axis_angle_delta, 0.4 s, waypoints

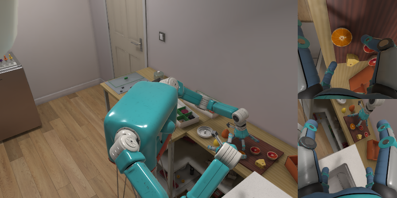R 427 -96 410, -5 77 -64, 100 3 -4, 126, tips 0 -73 123, 72 0 123, 0 72 123, -72 0 123. L 495 317 118, 19 5 -98, -30 96 -1, 70, tips 0 42 123, 96 0 109, 0 -41 123, -93 0 112. Base. Camera 442 -915 1172, -34 77 -54, 92 39 -3

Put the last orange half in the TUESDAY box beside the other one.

right position: -0.1 0.0 0.0; rotation: 0.05 -1.00 0.06 0.1
left position: 0.6 -0.9 -6.4; rotation: -0.13 0.99 0.02 16.3; gripper: 7.0; thumb: 0.0 0.0 0.0; index: 0.0 0.0 0.0; middle: 0.0 -0.1 0.0; ring: -0.4 0.0 -0.3
base: 0.0 0.0 0.0
